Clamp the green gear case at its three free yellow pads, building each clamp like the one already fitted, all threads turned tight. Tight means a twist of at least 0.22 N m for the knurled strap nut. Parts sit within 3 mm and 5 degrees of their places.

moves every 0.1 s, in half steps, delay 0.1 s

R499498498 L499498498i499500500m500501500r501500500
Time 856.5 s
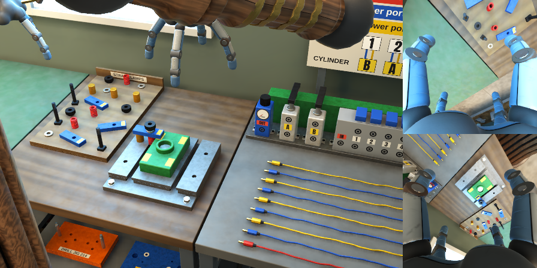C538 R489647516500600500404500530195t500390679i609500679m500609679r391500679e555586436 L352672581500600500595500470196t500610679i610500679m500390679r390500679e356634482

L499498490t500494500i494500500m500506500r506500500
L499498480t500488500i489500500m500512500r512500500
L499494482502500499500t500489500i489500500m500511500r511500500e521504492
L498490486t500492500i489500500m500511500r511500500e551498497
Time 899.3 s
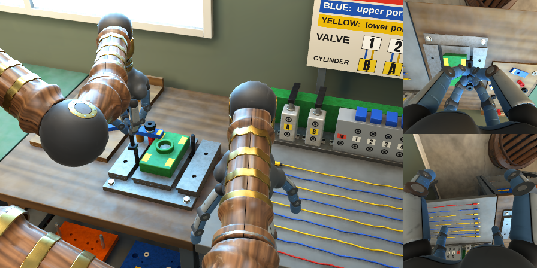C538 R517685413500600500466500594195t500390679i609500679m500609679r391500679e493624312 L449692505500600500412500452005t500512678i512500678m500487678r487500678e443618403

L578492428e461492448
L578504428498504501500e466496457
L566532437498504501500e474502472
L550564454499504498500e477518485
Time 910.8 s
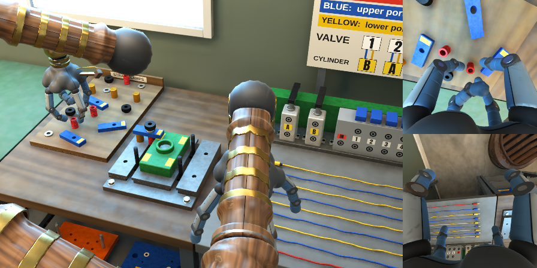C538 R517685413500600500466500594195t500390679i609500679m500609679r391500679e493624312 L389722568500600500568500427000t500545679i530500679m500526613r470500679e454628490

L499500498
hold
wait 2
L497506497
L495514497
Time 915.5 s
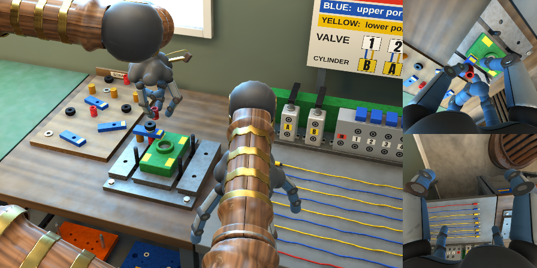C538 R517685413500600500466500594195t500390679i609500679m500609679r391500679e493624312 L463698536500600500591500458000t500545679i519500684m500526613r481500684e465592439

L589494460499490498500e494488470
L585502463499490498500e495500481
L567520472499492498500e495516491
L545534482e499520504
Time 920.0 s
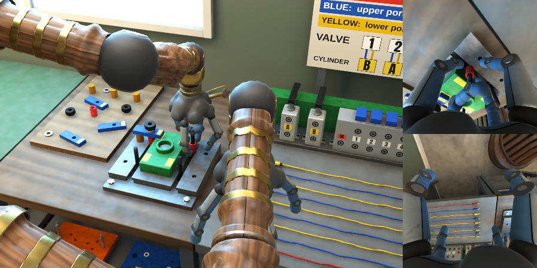C538 R517685413500600500466500594195t500390679i609500679m500609679r391500679e493624312 L487723526499600500594501466000t500545679i534500683m500526613r466500683e463604436

Li496500497r504500497
L496496501
L496484501
L499468502
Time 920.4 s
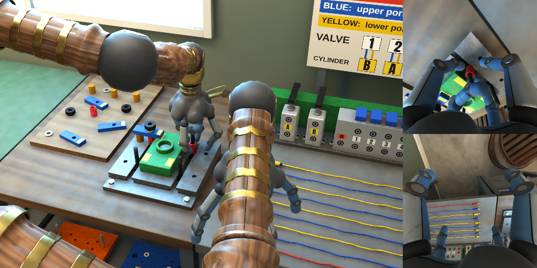C538 R517685413500600500466500594195t500390679i609500679m500609679r391500679e493624312 L487722526499600500594501466000t500545679i530500679m500526613r470500679e463604436

L495438503e508460500
L486416508
L463418524500496500500
L437436542498494501500
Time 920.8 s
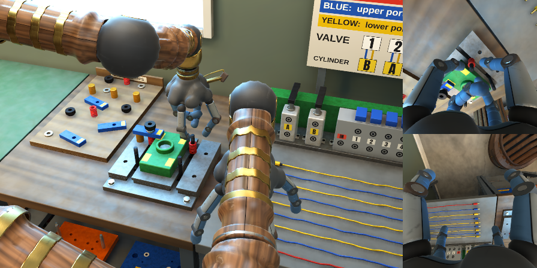C538 R517685413500600500466500594195t500390679i609500679m500609679r391500679e493624312 L485708527500600500594500467000t500545679i530500679m500526613r470500679e464596434

L417468555498492501500
L411496563500490500500e511502551
L407512564501490502500
L407514562501490502500
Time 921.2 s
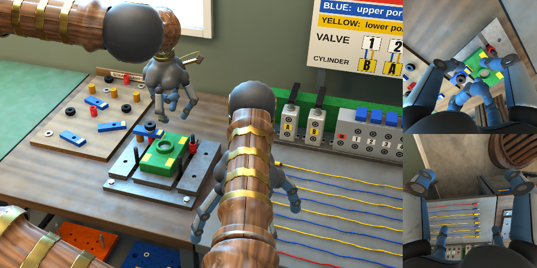C538 R517685413500600500466500594195t500390679i609500679m500609679r391500679e493624312 L468703539500600500596500473000t500545679i530500679m500526613r470500679e466593441

L406516560500490500500
L404516561500490500500e504524578
L405516563500490500500e503520580
L407516562500488500500
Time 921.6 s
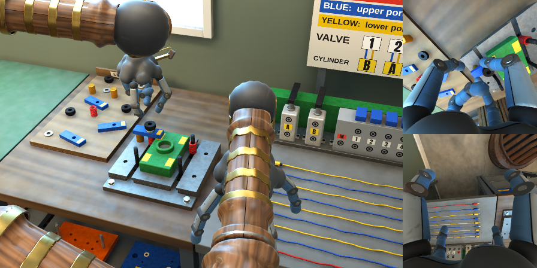C538 R517685413500600500466500594195t500390679i609500679m500609679r391500679e493624312 L448706552500600500598500480000t500545679i530500679m500526613r470500679e467597455

L407518562500488500500
L407516562500490500500
L407516562500490500500e487526584
L409516562502490501500e481526586
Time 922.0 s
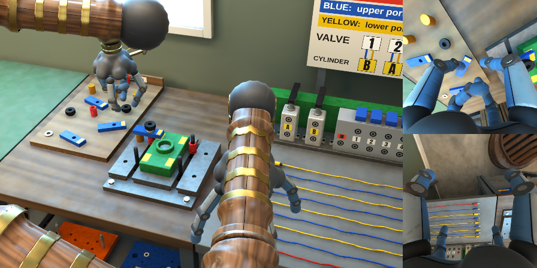C538 R517685413500600500466500594195t500390679i609500679m500609679r391500679e493624312 L428710565500600499599500489000t500545679i530500679m500526613r470500679e465603473

L408518560502492501500
L410520557502492499500
L422526550500494500500
L438530539500496500500
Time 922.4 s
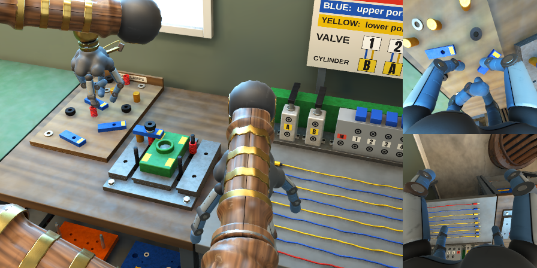C538 R517685413500600500466500594195t500390679i609500679m500609679r391500679e493624312 L408715578500600500600500495000t500545679i530500679m500526613r470500679e460610492

L463528524
L484522510e491512515
L494512502
hold
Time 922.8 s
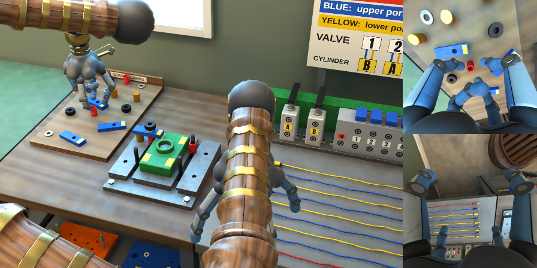C538 R517685414500600500466500594195t500390679i609500679m500609679r391500679e493624312 L401721583500600499600500496000t500545679i530500679m500526613r470500679e455615502

hold
hold
hold
hold
L499498498
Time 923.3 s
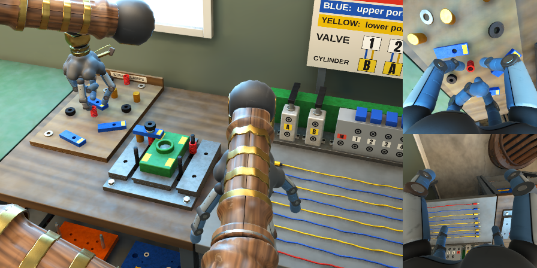C538 R517685413500600500466500594195t500390679i609500679m500609679r391500679e493624312 L401721583499600500600501496000t500545679i530500679m500526613r470500679e455615502

L501498496
hold
hold
hold
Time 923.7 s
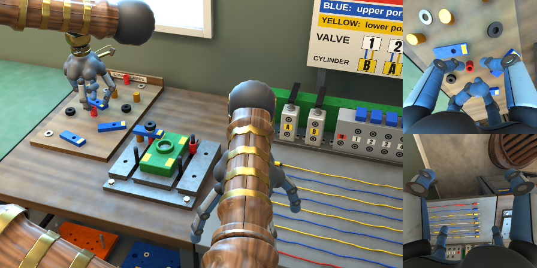C538 R517685413500600500466500594195t500390679i609500679m500609679r391500679e493624312 L402721583499600500600501496000t500545679i530500679m500526613r470500679e456615501

L498508501
L499518502
L499526502
L500528500501500498500
